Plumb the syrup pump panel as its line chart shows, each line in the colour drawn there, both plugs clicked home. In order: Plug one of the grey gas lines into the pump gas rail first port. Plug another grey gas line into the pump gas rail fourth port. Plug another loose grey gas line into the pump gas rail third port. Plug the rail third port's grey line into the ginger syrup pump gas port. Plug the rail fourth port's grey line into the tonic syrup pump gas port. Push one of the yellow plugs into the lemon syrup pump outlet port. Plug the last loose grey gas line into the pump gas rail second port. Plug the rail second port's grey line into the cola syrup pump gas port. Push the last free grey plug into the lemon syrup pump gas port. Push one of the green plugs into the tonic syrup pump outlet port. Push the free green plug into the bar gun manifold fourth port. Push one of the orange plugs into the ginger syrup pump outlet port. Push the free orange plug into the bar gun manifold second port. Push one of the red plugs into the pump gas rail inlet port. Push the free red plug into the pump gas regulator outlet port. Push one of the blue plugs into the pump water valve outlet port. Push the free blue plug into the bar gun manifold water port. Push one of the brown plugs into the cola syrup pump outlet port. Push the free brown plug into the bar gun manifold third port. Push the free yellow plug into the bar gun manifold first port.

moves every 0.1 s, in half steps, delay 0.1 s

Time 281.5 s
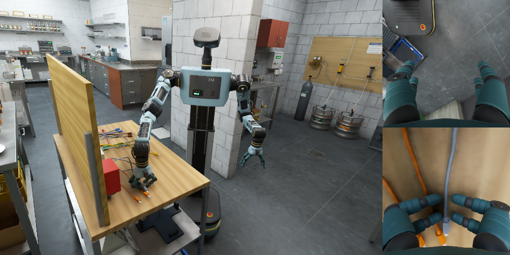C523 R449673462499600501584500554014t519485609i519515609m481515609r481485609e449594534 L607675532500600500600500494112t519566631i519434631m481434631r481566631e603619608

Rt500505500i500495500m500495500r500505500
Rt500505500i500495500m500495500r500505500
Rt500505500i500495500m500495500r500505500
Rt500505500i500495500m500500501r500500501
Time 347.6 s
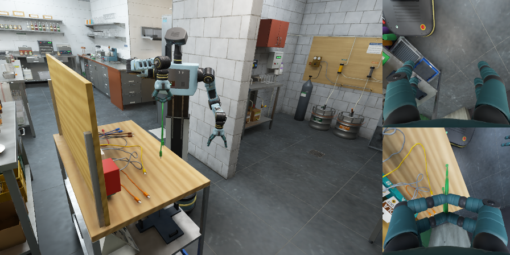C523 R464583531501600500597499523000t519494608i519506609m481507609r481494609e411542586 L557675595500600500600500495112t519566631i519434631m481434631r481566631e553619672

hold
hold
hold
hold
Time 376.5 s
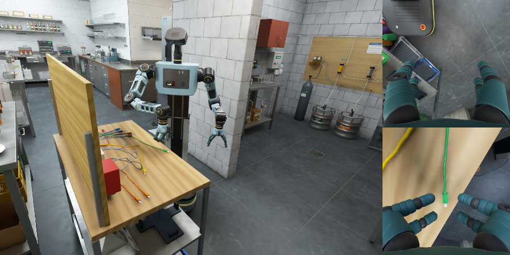C523 R462655553500600500547500588034t519475610i519526610m481525610r481477610e402601601 L557675595500600500600500495112t519566631i519434631m481434631r481566631e553619672

R478568505i500495500
R485562504500498500500t500501500i500497500m500499500r500501500
R493548504t500503499i500496498m500496498r500505498
R497536503t500501500i500499500m500499500r500501500
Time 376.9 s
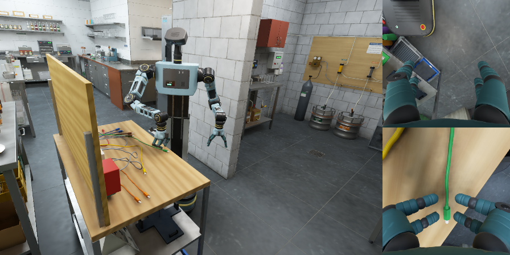C523 R458667553499600501545500589024t519481609i519521609m481520609r481480609e402604603 L557675595500600500600500495112t519566631i519434631m481434631r481566631e553619672

R499524504t500503498i500496498m500496498r500504498
R500516502t500500501i500499501m500500501r500499501
Rt500499501
Rt500499501m500501501
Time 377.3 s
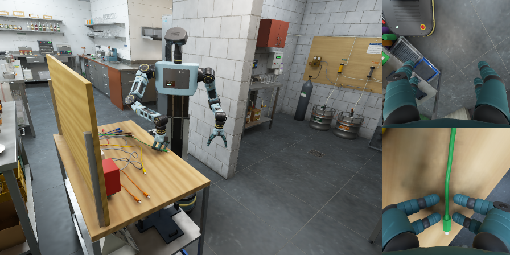C523 R458672554499600501545500589019t519483608i519518608m481517608r481483608e403605604 L557675595500600500600500495112t519566631i519434631m481434631r481566631e553619672

Rr500499500
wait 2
Rt500505500i500495500m500495500r500505500
hold
Rt500505500i500495500m500495500r500505500
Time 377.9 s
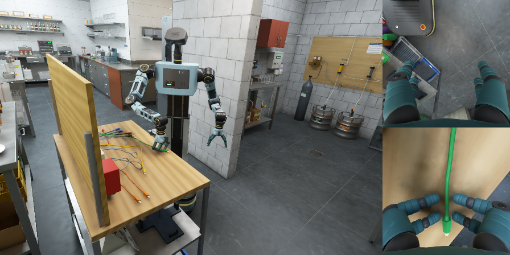C523 R458673554499600501545500589019t519483609i519518609m481517609r481482609e403605604 L557675595500600500600500495112t519566631i519434631m481434631r481566631e553619672

Rt500505500i500495500m500495500r500505500
Rt500505500i500495500m500495500r500505500
Rt500505500i500495500m500495500r500505500
Rt500505500i500495500m500499500r500501500
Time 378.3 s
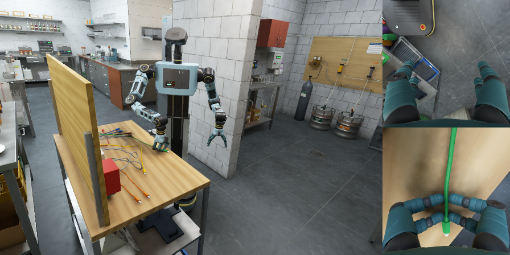C523 R458673554499600501545500589005t519490609i519511609m481511609r481489609e403605604 L557675595500600500600500495112t519566631i519434631m481434631r481566631e553619672

Rt500506500i500495500r500499500
Rt500504497i500494496m500494497r500505497
Rt500510491i500485488m500485489r500515489
Rt500515485i500478478m500479480r500522480
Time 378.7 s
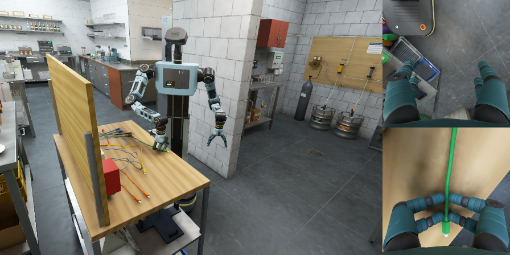C523 R458673553499600501545500589003t519491611i519511611m481510609r481489609e403605604 L557675595500600500600500495112t519566631i519434631m481434631r481566631e553619672

Rt500516484i500477476m500478478r500522478
hold
hold
R498500501
hold
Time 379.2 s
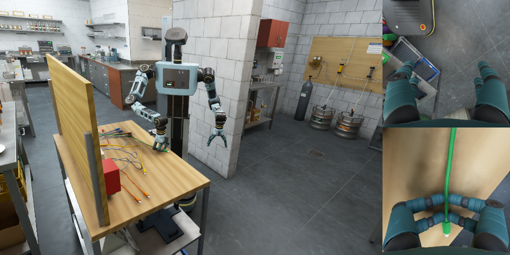C523 R458673554499600501545500589002t519492610i519510609m481509609r481491609e403605604 L557675595500600500600500495112t519566631i519434631m481434631r481566631e553619672

hold
hold
R500502502
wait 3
R493482502i500478478
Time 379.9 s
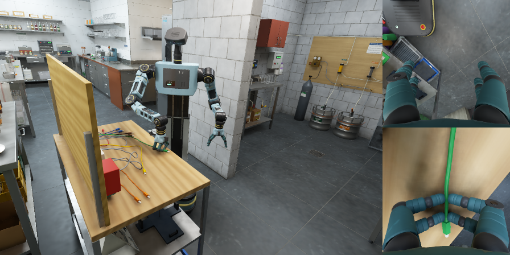C523 R458673554499600501545500589002t519492609i519510609m481509609r481491609e403605604 L557675595500600500600500495112t519566631i519434631m481434631r481566631e553619672

R487458501
R475418502499508498500
R460388505499520498500
R444370509499542498500
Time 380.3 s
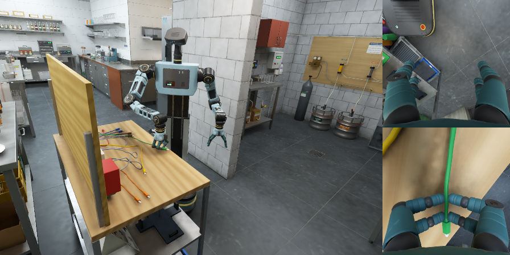C523 R456667553499600500546500589002t519492610i519510609m481509609r481491609e400604604 L557675595500600500600500495112t519566631i519434631m481434631r481566631e553619672

R431368512500562500500
R424372515502578500500
R418378515502586500500e435462507
R407388519502590500500e418442507
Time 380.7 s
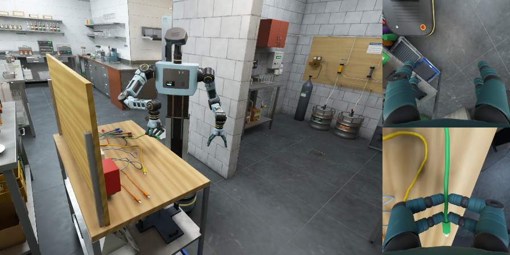C523 R448649555500600499565501576002t519492609i519510609m481509609r481491609e389601605 L557675595500600500600500495112t519566631i519434631m481434631r481566631e553619672

R392400521502590500500e402420515
R378414526504588501500e394414532
R367426530504586499500e400424550
R363432531504584499500e410440565
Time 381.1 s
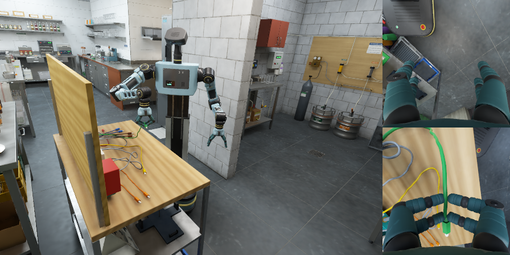C523 R433631557500600498594500535002t519492609i519510609m481509609r481491609e374590608 L557675595500600500600500495112t519566631i519434631m481434631r481566631e553619672

R361436530502584500500e421448573
R360442528502584500500e430446578
R356452525502584500500
R353472514502582500500
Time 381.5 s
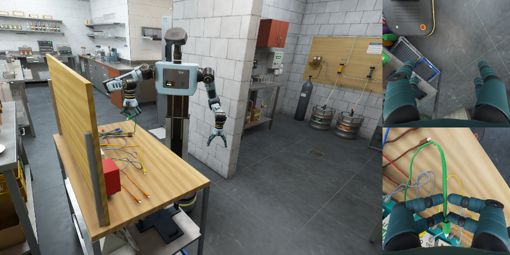C523 R410620561500600499599499487002t519492609i519510609m481508609r481491609e359580620 L557675595500600500600500495112t519566631i519434631m481434631r481566631e553619672

R349492503502580500500
R350510493502574500500i500477477
R352518483501568502500
R371518473501550502500
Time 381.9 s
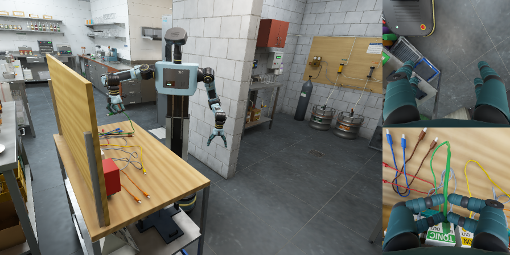C523 R383616563501600500580499439002t519492609i519510610m481508609r481491609e352573632 L557675595500600500600500495112t519566631i519434631m481434631r481566631e553619671

R393514466500534502500
R420508464
R444506466
R465502475
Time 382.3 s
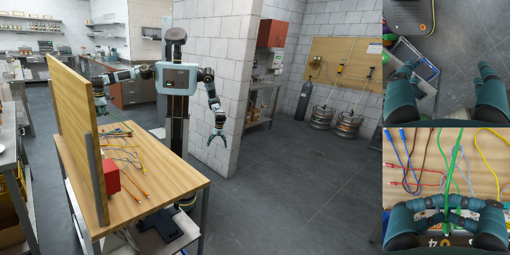C523 R364619558501600501564500423002t519492609i519510610m481508608r481491609e352572633 L557675595500600500600500495112t519566631i519434631m481434631r481566631e553619671

R479500483
R490500491
R497498497500500502500
hold
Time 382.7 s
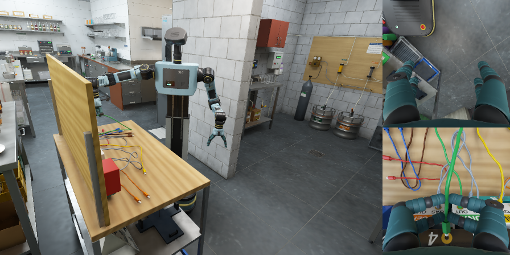C523 R358619554501600500562500422002t519492609i519510610m481508608r481491609e353573630 L557675595500600500600500495112t519566631i519434631m481434631r481566631e553619672

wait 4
R503498503
hold
hold
hold
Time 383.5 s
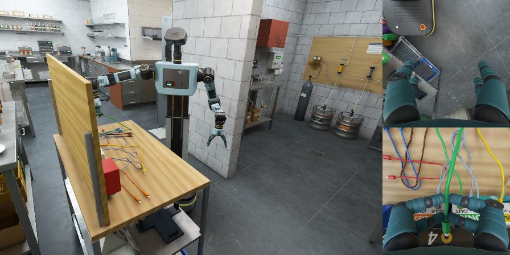C523 R358619554500600500562500422002t519492609i519510610m481508608r481491609e353573629 L557675595500600500600500495112t519566631i519434631m481434631r481566631e553619671

hold
R500496500500502498500
R497496497503502497500
R493496494503502497500
R492498492
R492500492
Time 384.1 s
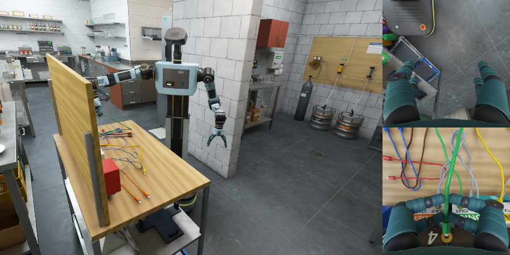C523 R357619553501600501562500421002t519492609i519510610m481508608r481491609e353574628 L557675595500600500600500495112t519566631i519434631m481434631r481566631e553619671

R491502494
R491504494
R489502495
R489500493
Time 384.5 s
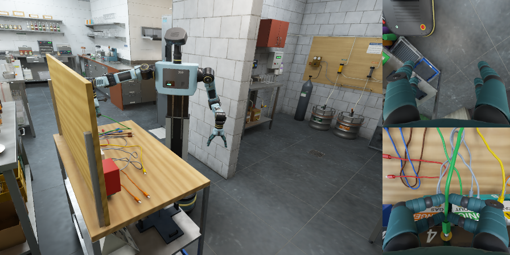C523 R356619551502600502561500421002t519492609i519510610m481508608r481491609e354574626 L557675595500600500600500495112t519566631i519434631m481434631r481566631e553619672

R489498493
R490498491
R488500491
R484500490
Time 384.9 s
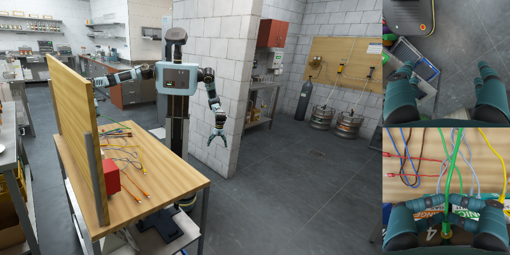C523 R354619550502600502561500421002t519492609i519510610m481508608r481491609e355574625 L557675595500600500600500495112t519566631i519434631m481434631r481566631e553619671

R484500490
R482500489
R480500487
R477502484
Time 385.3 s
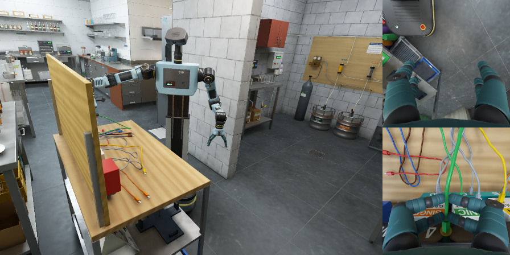C523 R353619550502600502561500421002t519492609i519510610m481508609r481491609e356575624 L558675596500600500600500495112t519566631i519434631m481434631r481566631e553619671

R474502481
R491506494
R493506496
hold
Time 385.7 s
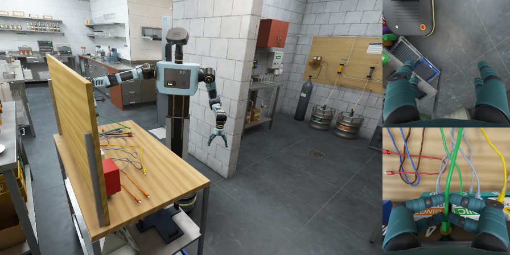C523 R353619549501600501562500421002t519492609i519510610m481508609r481491609e356575623 L558675596500600500600500495112t519566631i519434631m481434631r481566631e553619671

hold
hold
hold
R496498499
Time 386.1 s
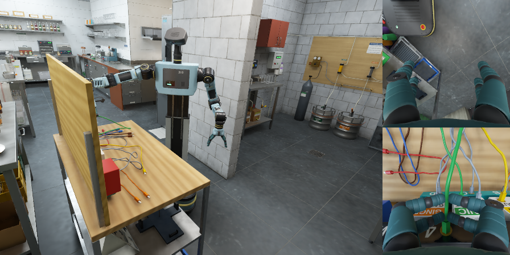C523 R352620549501600501561500421002t519492609i519510610m481508608r481491609e356575624 L557675595500600500600500495112t519566631i519434631m481434631r481566631e553619671

R501498504
R508498508
R510498509
R508498508
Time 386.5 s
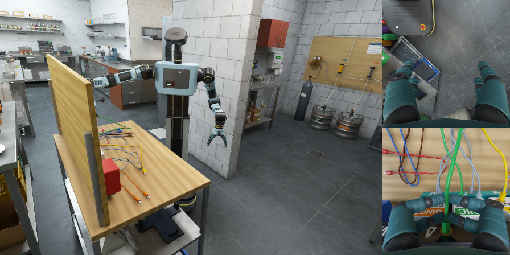C523 R353620549502600501561500421002t519492609i519510610m481508608r481491609e355575624 L557675595500600500600500495112t519566631i519434631m481434631r481566631e553619671

hold
hold
hold
hold
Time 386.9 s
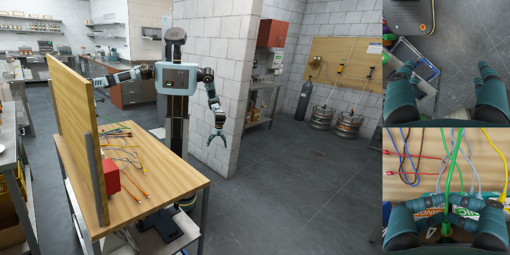C523 R353620549502600502561500421002t519492609i519510610m481508608r481491609e355574625 L557675595500600500600500495112t519566631i519434631m481434631r481566631e553619672

R503496503
hold
hold
hold
R505498505
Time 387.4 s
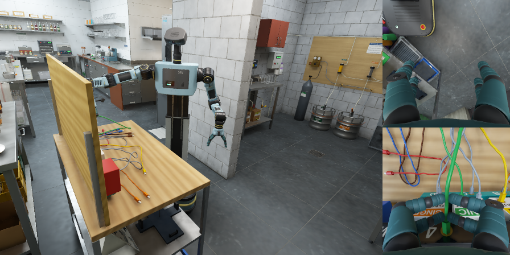C523 R353620549502600502561500421002t519492609i519510610m481508608r481491609e355574625 L557675595500600500600500495112t519566631i519434631m481434631r481566631e553619672

R503498503
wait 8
Rt500511489i500481482m500483484r500517483
R507498506t500499496i500496493m500498495r500503494
R509498506t500485501i500512500m500514501r500487501
Rt500482503i500517502m500518503r500483502
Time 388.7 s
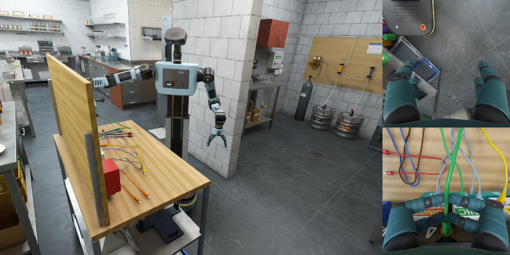C523 R353620549502600502561500421003t519491608i519510609m481509608r481490609e355575624 L557675595500600500600500495112t519566631i519434631m481434631r481566631e553619672

Rt500483503i500518503m500519503r500482503
Rt500493501i500510502m500510502r500491502
Ri500504500m500503500
hold
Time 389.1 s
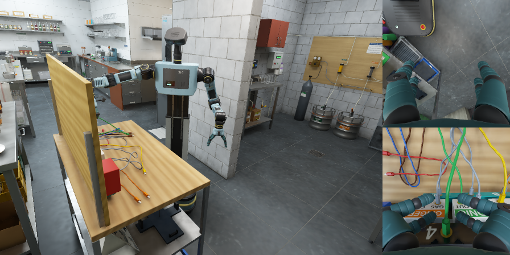C523 R354620550502600502561500421035t519474611i519525610m481525610r481475611e355575625 L557675595500600500600500495112t519566631i519434631m481434631r481566631e553619672

hold
R501496502
hold
hold
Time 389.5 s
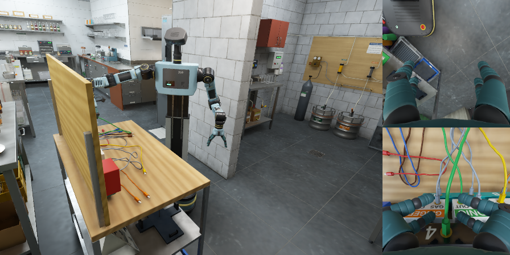C523 R353620550502600502561500421036t519474611i519526610m481526610r481473611e355575625 L557675595500600500600500495112t519566631i519434631m481434631r481566631e553619672

R503496503
R503492503
R505482505
R508470508
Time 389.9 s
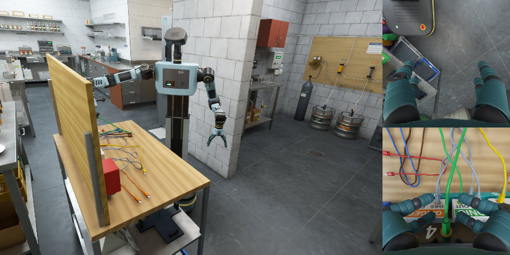C523 R354619550502600502561500421036t519474611i519526610m481526610r481473611e355574625 L557675595500600500600500495112t519566631i519434631m481434631r481566631e553619672

R529462524
R557458545498500501500
R570464558
R570472558498500501500
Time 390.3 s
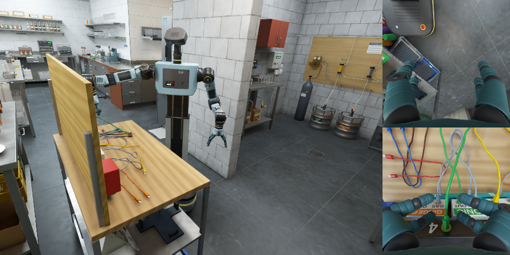C523 R357614553501600501561500421036t519474611i519526610m481526610r481473611e354573628 L557675595500600500600500495112t519566631i519434631m481434631r481566631e553619672

R558480549
R544488537
R529492524
hold
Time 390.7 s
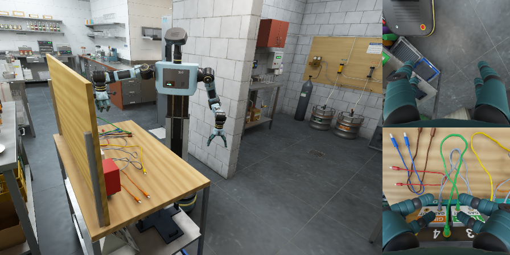C523 R367610561500600499561500421036t519474611i519526610m481526610r481473611e351570634 L557675595500600500600500495112t519566631i519434631m481434631r481566631e553619671

hold
R503498505500500500500
hold
hold
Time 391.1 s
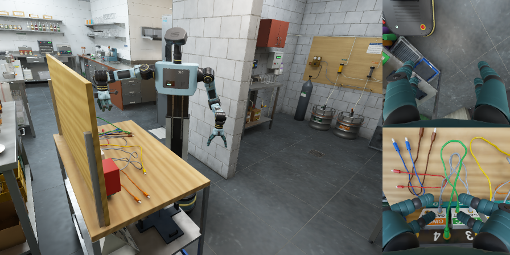C523 R369610562501600500561500421036t519474611i519526610m481526610r481473611e350569635 L557675595500600500600500495112t519566631i519434631m481434631r481566631e553619671

hold
R502498500
Re503512497
Re508528492
Re513544491
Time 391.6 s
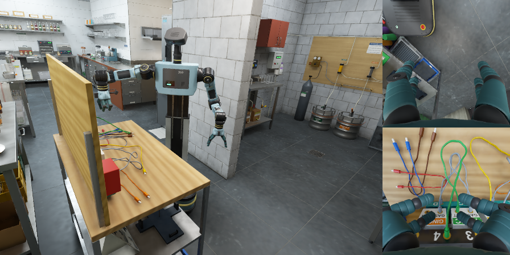C523 R369610562500600500561500421036t519474611i519526610m481526610r481473611e350570635 L557675595500600500600500495112t519566631i519434631m481434631r481566631e553619671

Re515550489
hold
hold
hold
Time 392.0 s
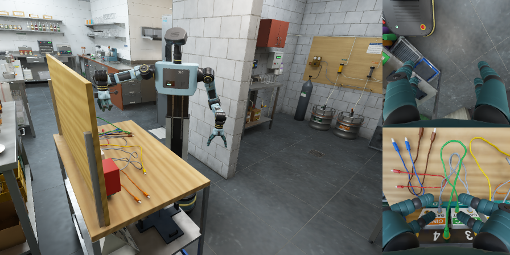C523 R369610562501600500561499421036t519474611i519526610m481526610r481473611e352577634 L557675595500600500600500495112t519566631i519434631m481434631r481566631e553620671

hold
hold
B503503500
B509508500
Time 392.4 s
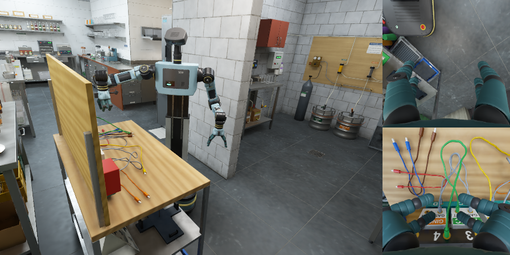C523 R369610562500600500561500421036t519474611i519526610m481526610r481473611e353577634 L557675595500600500600500495112t519566631i519434631m481434631r481566631e553620671

B517515500
B524522500
B531528500
B537533500
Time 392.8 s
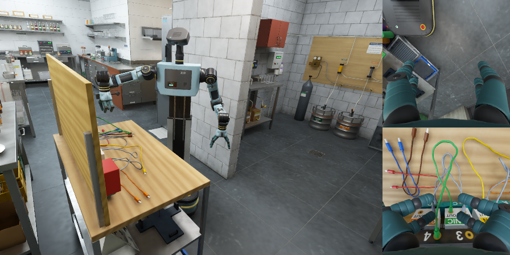C523 R376610555501600500561499421036t519474611i519526610m481526610r481473611e358577627 L563675587500600500600500495112t519566631i519434631m481434631r481566631e559620665

B542538500
B547542499
B550544499
B552546500
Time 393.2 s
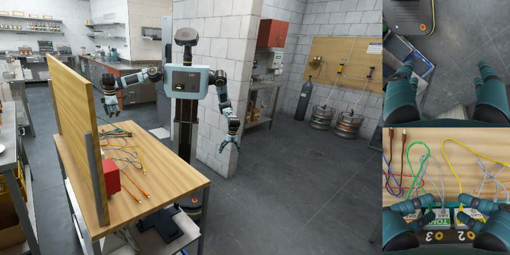C523 R391610536501600500561499421036t519474611i519526610m481526610r481473611e372577609 L579675568500600500600500495112t519566631i519434631m481434631r481566631e573620647

B552547500
B552547500
B551546500
B548543500
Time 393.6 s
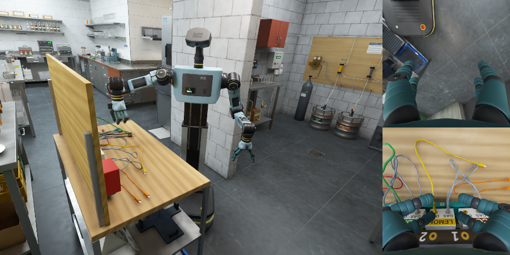C523 R410610512500600500561500421036t519474611i519526610m481526610r481473611e391577586 L598675545500600500600500495112t519566631i519434631m481434631r481566631e592620624

B544539499
B539535500
B534530500
B527524500
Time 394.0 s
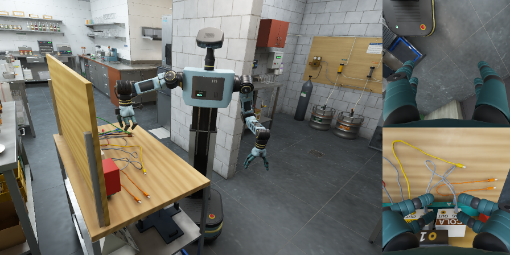C523 R425610493500600500561500421036t519474611i519526610m481526610r481473611e407577567 L613675526500600500600500495112t519566631i519434631m481434631r481566631e608619604

B520518500
B512511500
hold
hold
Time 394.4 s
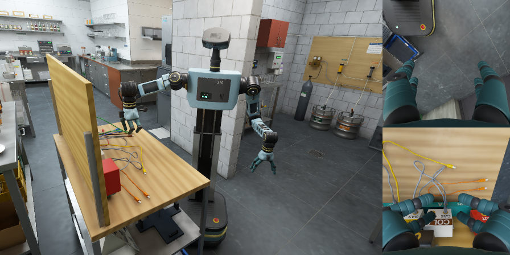C523 R432609485500600500561500421036t519474611i519526610m481526610r481473611e414577558 L619675518500600500600500495112t519566631i519434631m481434631r481566631e615619595

R497502503500498500500 B500500500
R506508491500486500500e505504487
R518518476500468500500e507502479
R530532462500444500500e514510468
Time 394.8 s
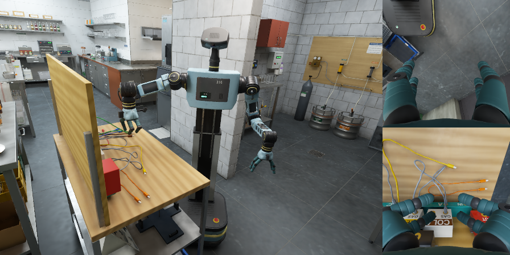C523 R431610485500600500564500423036t519474611i519526610m481526610r481473611e415577557 L618675518500600500600500495112t519566631i519434631m481434631r481566631e615620595

R534544453500426500500
R539552448498414500500
R540554444498410501500
R543554442498408501500
